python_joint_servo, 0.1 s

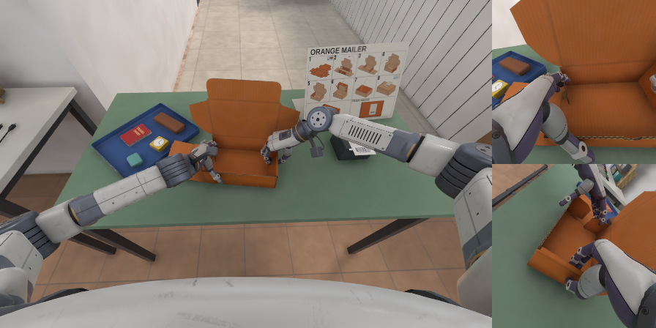R joints 66 40 -85 86 102 -50 -50, 541 -101 834, 0 4 -100, 11 99 4, 17, tips 16 32 122, 23 64 124, 6 65 123, -10 42 58, -21 41 53. L joints 34 44 -62 114 14 -57 93, 531 100 833, 16 -47 -87, -97 -23 -5, 96, tips 15 28 114, 23 -122 113, 1 -124 114, -12 -117 115, -28 -114 95. Torso joints 702. Base. Head 0 55. Camera 122 0 1404, 58 0 -81, 0 -100 0
right.servo_j([1.154, 0.703, -1.483, 1.509, 1.785, -0.867, -0.876])
right.gripper.move(0.017)
right.move_thumb(0.016, 0.032, 0.122)
right.move_index(0.023, 0.064, 0.124)
right.move_middle(0.006, 0.065, 0.123)
right.move_ring(-0.010, 0.042, 0.058)
right.move_little(-0.021, 0.041, 0.053)
left.servo_j([0.591, 0.767, -1.076, 1.992, 0.243, -0.991, 1.627])
left.gripper.move(0.096)
left.move_thumb(0.015, 0.028, 0.114)
left.move_index(0.023, -0.122, 0.113)
left.move_middle(0.001, -0.124, 0.114)
left.move_ring(-0.012, -0.117, 0.115)
left.move_little(-0.028, -0.114, 0.095)
torso.move(0.702)
base.move(0.000, 0.000, 0.000)
head.move(0.003, 0.953)

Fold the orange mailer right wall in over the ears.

right.servo_j([1.134, 0.720, -1.465, 1.510, 1.808, -0.855, -0.916])
right.gripper.move(0.001)
right.move_thumb(0.016, 0.042, 0.119)
right.move_index(0.022, 0.057, 0.122)
right.move_middle(0.006, 0.059, 0.121)
right.move_ring(-0.010, 0.043, 0.057)
right.move_little(-0.022, 0.041, 0.052)
left.servo_j([0.589, 0.765, -1.077, 1.987, 0.239, -0.984, 1.627])
left.move_thumb(0.015, 0.028, 0.113)
left.move_index(0.021, -0.121, 0.114)
left.move_middle(0.004, -0.122, 0.114)
left.move_ring(-0.013, -0.117, 0.115)
